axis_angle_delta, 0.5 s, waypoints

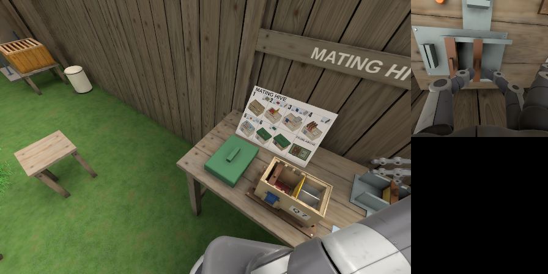R 454 -565 948, 5 8 -100, 47 88 9, 17, tips 0 -22 176, 30 125 157, 0 19 178, -30 124 157. Base. Head 9 47. Camera 19 169 1566, 67 11 -73, 16 -99 0

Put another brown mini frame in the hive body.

position: -0.1 -0.2 -3.9; rotation: 0.19 0.14 -0.97 0.5; gripper: 1.7; thumb: 0.0 0.0 0.0; index: 0.0 0.0 0.0; middle: 0.0 0.1 0.0; ring: 0.0 0.0 0.0
head: 0.0 -0.1
